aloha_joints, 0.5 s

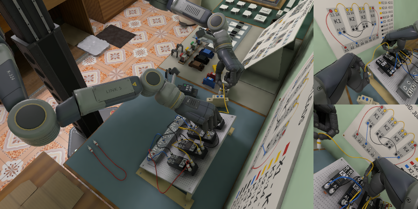R joints 10 71 -93 71 8 -52 75, 668 37 153, 46 1 -89, 86 25 45, 0, tips 17 39 106, 19 50 108, 6 45 62, -10 43 56, -22 42 51. L joints 54 60 -77 66 108 -42 -31, 633 202 154, 13 -54 -83, -87 33 -36, 0, tips 17 -39 106, 20 -50 107, 6 -44 64, -11 -43 56, -22 -42 51. Torso joints 613. Base. Camera 746 -315 734, -37 46 -80, 82 58 -5
[0.935, 1.043, -1.340, 1.154, 1.883, -0.741, -0.543, 0.00, 0.017, -0.039, 0.106, 0.020, -0.050, 0.107, 0.006, -0.044, 0.064, -0.011, -0.043, 0.056, -0.022, -0.042, 0.051, 0.180, 1.231, -1.630, 1.235, 0.141, -0.914, 1.307, 0.00, 0.017, 0.039, 0.106, 0.019, 0.050, 0.108, 0.006, 0.045, 0.062, -0.010, 0.043, 0.056, -0.022, 0.042, 0.051, 0.613, 0.000, 0.000, 0.000]

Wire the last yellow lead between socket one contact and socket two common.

[0.934, 1.043, -1.340, 1.154, 1.883, -0.741, -0.543, 0.00, 0.018, -0.043, 0.104, 0.020, -0.046, 0.105, 0.006, -0.044, 0.064, -0.011, -0.043, 0.056, -0.021, -0.042, 0.052, 0.174, 1.223, -1.630, 1.220, 0.133, -0.903, 1.311, 0.01, 0.019, 0.049, 0.101, 0.021, 0.041, 0.102, 0.006, 0.046, 0.063, -0.010, 0.043, 0.056, -0.021, 0.042, 0.051, 0.613, 0.000, 0.000, 0.000]
